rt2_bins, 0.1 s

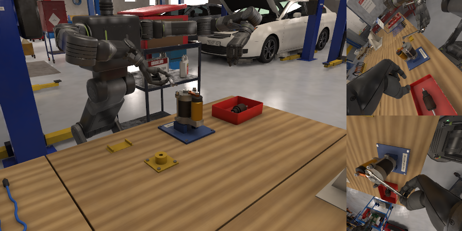R 332 72 1020, 63 76 -13, -4 -14 -99, 0, tips 15 40 124, 24 55 125, 6 54 124, -10 43 56, -22 42 51. L 520 314 1071, 0 0 -100, 5 100 0, 10, tips 15 -29 124, 15 -65 125, 6 -43 74, -10 -40 66, -21 -39 60. Base. Camera 1147 -740 1312, -64 66 -39, 72 69 -2

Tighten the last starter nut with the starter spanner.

0 128 127 125 128 128 129 255 128 128 128 128 128 128 128 128 128 128 128 128 128 128 128 128 128 128 128 128 128 228 128 128 128 128 128 128 128 128 128 128 128 128 128 128 128 128 128 128
